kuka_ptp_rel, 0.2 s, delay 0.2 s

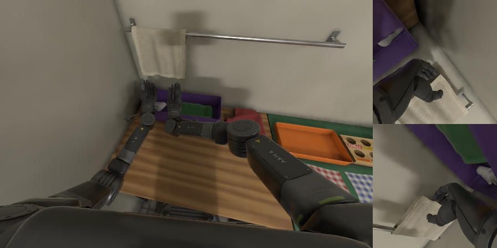R joints 65 -9 -108 54 -38 -74 -58, 617 101 1013, 64 6 76, 76 8 -65, 45, tips 15 17 125, 21 77 125, 4 77 125, -13 77 122, -28 79 109. L joints 22 14 -19 79 -90 -28 -75, 639 282 1009, 63 13 77, -75 -15 64, 45, tips 15 -17 124, 21 -77 125, 4 -77 125, -12 -77 122, -28 -79 110. Torso joints 334. Base. Head 5 52. Camera 75 8 1418, 60 5 -80, 9 -100 0

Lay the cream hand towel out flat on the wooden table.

R: PTP_REL {A1 -1.00, A2 -0.39, A3 2.39, A4 -2.86, A5 -2.37, A6 2.63, A7 0.31}
R: GRIP(44.7)
L: PTP_REL {A1 1.90, A2 -0.34, A3 -0.66, A4 -2.62, A5 -1.09, A6 -0.13, A7 1.63}
L: GRIP(44.5)
